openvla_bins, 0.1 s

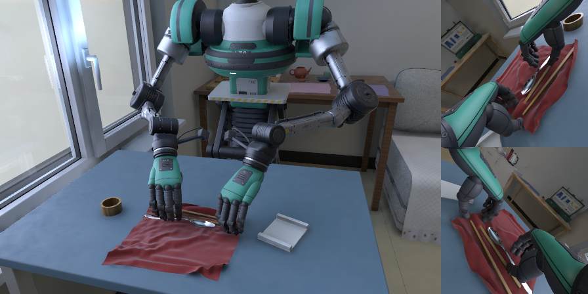R -108 159 796, 6 97 25, 12 24 -96, 22, tips 14 29 124, 21 65 126, 4 65 125, -12 66 122, -28 68 109. L 30 176 769, 0 92 40, 67 -30 68, 30, tips 15 -25 124, 21 -69 125, 4 -70 126, -13 -70 122, -28 -72 109. Base. Camera 478, -3 -92 -39

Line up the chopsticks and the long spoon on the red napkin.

128 129 128 128 128 128 59 128 128 128 128 128 128 128 128 128 128 128 128 128 128 128 128 129 128 128 128 128 79 128 128 128 128 128 128 128 128 128 128 128 128 128 128 128 128 128 128
